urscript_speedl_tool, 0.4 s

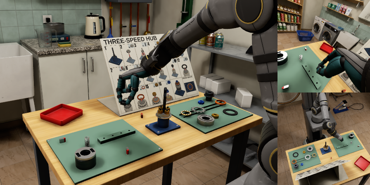R -35 299 720, -21 93 -30, -83 -1 55, 6, tips 13 26 104, 13 51 105, 5 37 54. Base. Camera 422, 1 36 93, 100 -3 0

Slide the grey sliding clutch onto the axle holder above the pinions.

speedl(in_tool([-0.140, -0.106, -0.134, 0.22, 0.01, -0.53]), a=5)
rq_move(255)
set_thumb([0.000, 0.000, 0.000])
set_index([0.000, 0.000, 0.000])
set_middle([0.000, 0.000, 0.000])
set_base([0.000, 0.000, 0.000])
